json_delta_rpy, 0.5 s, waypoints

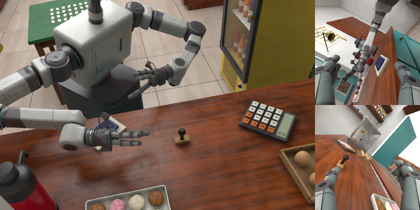R 610 -357 116, 86 51 5, 34 -64 69, 126, tips 0 -73 145, 12 72 147, -12 72 147. L 418 -155 95, -28 -95 12, -41 1 -91, 126, tips 0 73 146, 12 -72 147, -12 -72 147. Camera 1016 -754 791, -46 56 -69, 82 57 -8

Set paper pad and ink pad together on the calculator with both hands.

{"right": {"position": {"x": -60.0, "y": -41.5, "z": -29.9}, "rotation": {"roll": 11.3, "pitch": 34.3, "yaw": 3.5}, "thumb": {"thumb_x": 0.0, "thumb_y": -0.2, "thumb_z": 0.1}, "index": {"index_x": 0.0, "index_y": -0.1, "index_z": 0.1}, "middle": {"middle_x": 0.0, "middle_y": -0.1, "middle_z": 0.1}}, "left": {"position": {"x": -8.7, "y": -63.4, "z": -19.2}, "rotation": {"roll": 19.2, "pitch": 27.4, "yaw": 24.9}, "thumb": {"thumb_x": 0.0, "thumb_y": 0.3, "thumb_z": -0.7}, "index": {"index_x": 0.0, "index_y": 0.1, "index_z": -0.6}, "middle": {"middle_x": 0.0, "middle_y": 0.1, "middle_z": -0.6}}}
